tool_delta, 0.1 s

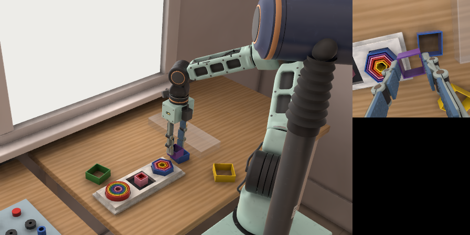R 55 885 1252, 0 100 1, 68 -1 74, 40. Base. Camera 970, 3 52 85, 100 -7 0

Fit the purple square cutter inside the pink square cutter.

R501443499501499502496
